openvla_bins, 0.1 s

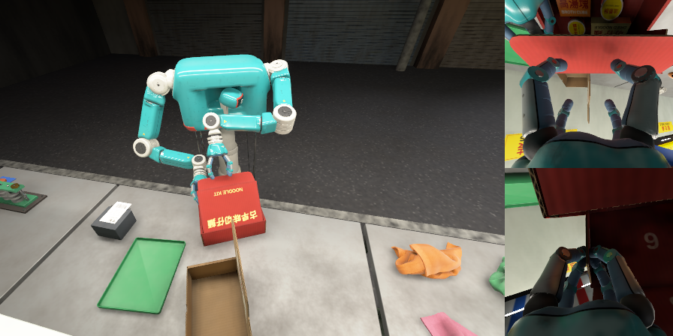R -218 140 948, 17 75 -64, 63 -58 -52, 4, tips 0 -9 123, 6 0 123, 0 8 122, -8 0 123. L -129 26 912, 15 99 6, 55 -13 83, 81, tips 0 48 123, 47 0 123, 0 -47 123, -47 0 123. Base. Camera 1619, -1 -78 -62

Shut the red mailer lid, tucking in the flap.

128 128 128 128 128 128 0 128 123 131 134 130 134 126 131 130 123 130 131 128 130 129 128 128 128 166 128 128 128 128 128 128 128 128 128 128 128 128 128 128 128
